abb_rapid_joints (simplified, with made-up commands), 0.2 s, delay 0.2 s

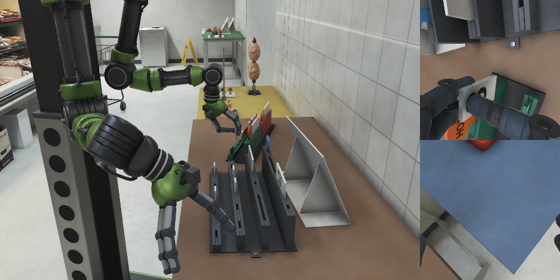R joints 47 1 104 49 -88 63, 493 -502 213, 51 -27 -81, -46 -89 0, 126, tips 0 -75 146, 12 74 147, -12 74 147. L joints 12 -24 120 0 -101 -10, 369 265 132, 57 1 -82, -82 -3 -57, 0, tips 0 -12 132, 12 -23 149, -12 -23 149. Torso joints 838. Base. Camera 666 -1011 622, -27 89 -37, 96 28 -2
T_ROB_R: MoveAbsJ [47.0,1.4,104.0,48.8,-88.1,63.4], v10, fine, tool0;
T_ROB_R: g_MoveTo 126.1;
T_ROB_R: Set_thumb [0.0,-74.8,145.6];
T_ROB_R: Set_index [11.5,73.6,146.7];
T_ROB_R: Set_middle [-11.5,73.6,146.7];
T_ROB_L: MoveAbsJ [11.6,-24.4,120.2,-0.4,-101.1,-9.9], v10, fine, tool0;
T_ROB_L: g_MoveTo 0.0;
T_ROB_L: Set_thumb [0.0,-11.8,131.8];
T_ROB_L: Set_index [11.5,-23.4,149.3];
T_ROB_L: Set_middle [-11.5,-23.4,149.2];
Set_torso [838.4];
Set_base [0.0,0.0,0.0];

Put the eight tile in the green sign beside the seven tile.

T_ROB_R: MoveAbsJ [46.9,1.4,104.0,48.8,-88.1,63.5], v10, fine, tool0;
T_ROB_L: MoveAbsJ [39.5,-18.4,110.9,-3.7,-96.9,-41.7], v600, fine, tool0;
T_ROB_L: g_MoveTo 0.2;
T_ROB_L: Set_thumb [0.0,-14.9,129.4];
T_ROB_L: Set_index [11.5,-18.2,148.2];
T_ROB_L: Set_middle [-11.5,-18.7,148.1];
Set_base [-0.1,-0.1,0.0];
